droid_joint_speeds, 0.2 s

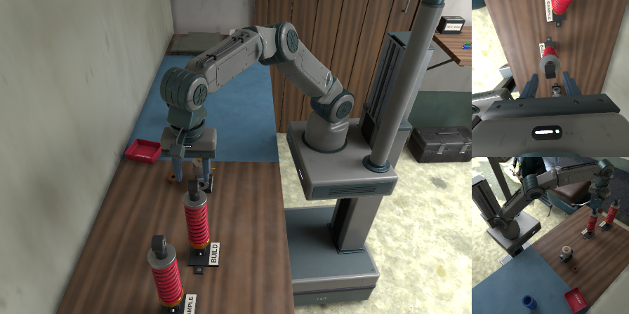R joints -25 41 35 55 -22 90 150, 521 405 1111, 1 -1 -100, 99 -12 1, 50. Torso joints 482. Base. Camera 475 986 1662, -7 -75 -65, -100 9 0

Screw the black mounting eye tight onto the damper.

[-0.01, -0.23, -0.01, -0.15, 0.11, 0.34, -0.05, 0.55, 0.000, 0.000, 0.000, 0.00]
